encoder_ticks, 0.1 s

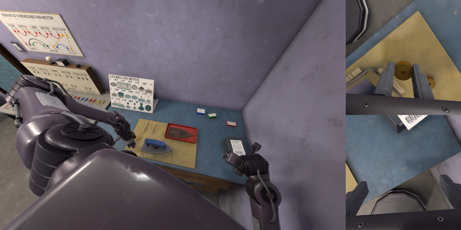R joints -5 12 -23 119 -15 -91 41, 433 -100 237, 34 0 -94, 0 -100 0, 110. L joints 46 88 -107 99 -30 -9 77, 230 480 78, 0 0 -100, 33 94 0, 25. Torso joints 933. Head 36 51. Camera 115 48 838, 51 37 -78, 59 -81 0
1986,2179,1781,3403,1883,1011,2510,110,2574,3050,835,3176,1710,1941,2920,25,933,2458,2629

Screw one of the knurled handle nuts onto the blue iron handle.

1987,2178,1782,3401,1882,1011,2509,110,2613,3109,889,3269,1611,1916,3086,0,933,2457,2629
